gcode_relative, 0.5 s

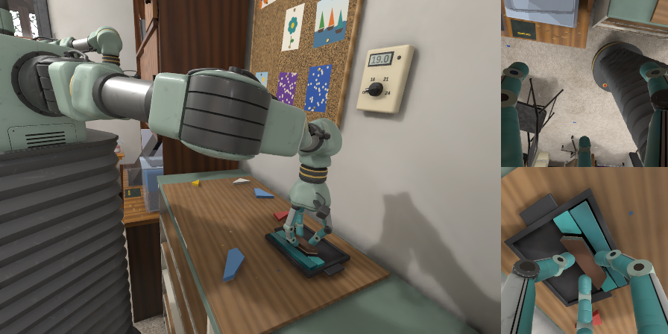R 255 -657 58, 0 0 -100, 6 100 0, 30, tips 0 -23 147, 21 11 147, -19 12 147. L 417 175 296, 0 0 -100, 0 -100 0, 142, tips 0 82 147, 71 -41 147, -71 -41 147. Base. Camera -256 -720 374, 88 37 -29, 41 -91 8

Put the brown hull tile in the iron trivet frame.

T1 G91 G1 X-0.7 Y0.5 Z-4.6 A0.0 B0.0 C0.0 S14.9
